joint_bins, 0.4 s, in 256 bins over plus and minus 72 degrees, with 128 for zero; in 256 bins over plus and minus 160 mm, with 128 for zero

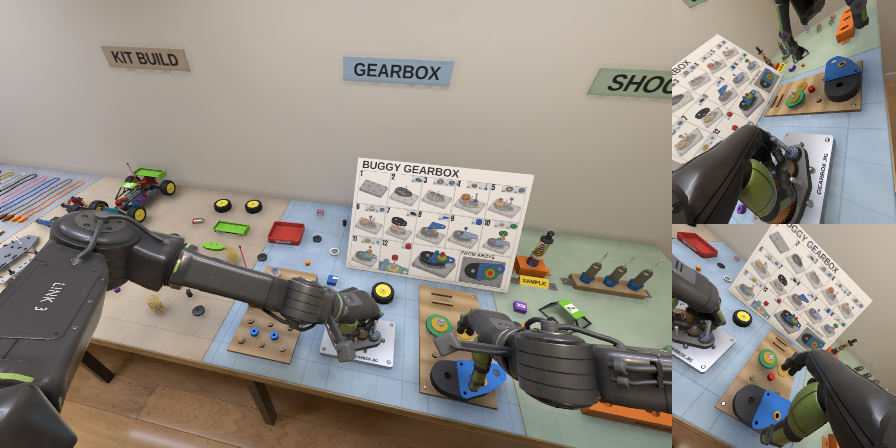R joints 89 52 -112 136 34 -76 96, 390 -164 117, -1 0 -100, 100 1 -1, 84, tips 15 -3 125, 24 96 125, 6 97 125, -10 40 66, -21 39 60. L joints 79 35 -114 108 -149 35 -120, 442 31 33, 5 -7 -100, -69 72 -8, 3, tips 17 -34 106, 18 -60 107, 6 -43 74, -10 -40 66, -21 -39 59. Torso joints 449. Base. Camera 106 17 627, 74 16 -65, 21 -98 0

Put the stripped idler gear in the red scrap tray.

128 128 128 128 128 128 128 224 128 128 128 128 128 128 128 128 128 128 128 128 128 128 128 129 127 127 128 129 129 128 0 128 124 128 128 133 128 128 128 128 128 128 128 128 129 129 128 128 128 128
